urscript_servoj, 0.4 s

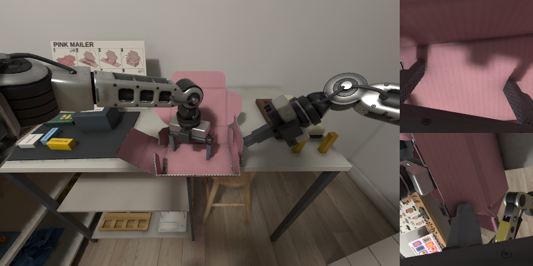R joints 91 63 -93 109 -53 53 -139, 424 -128 904, 4 75 -65, -13 -65 -75, 0. L joints 97 12 -110 77 -79 74 -137, 491 26 795, 1 0 -100, -33 -94 0, 110. Torso joints 297. Base. Head 0 40. Camera 124 -1 1180, 77 -1 -64, -1 -100 0
servoj([1.5808, 1.1032, -1.6164, 1.9097, -0.9192, 0.9308, -2.4245]) # right
rq_move(255) # right
servoj([1.6893, 0.2033, -1.9125, 1.3391, -1.3817, 1.2875, -2.3920]) # left
rq_move(1) # left
set_torso([0.297])
set_base([0.000, 0.000, 0.0000])
set_head([-0.0067, 0.6949])

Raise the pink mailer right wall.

servoj([1.7904, 1.0670, -1.6991, 1.9577, -1.0583, 0.9621, -1.9396]) # right
servoj([1.6961, 0.2092, -1.9085, 1.3464, -1.3723, 1.2968, -2.4060]) # left
rq_move(0) # left
set_base([0.000, 0.000, 0.0001])
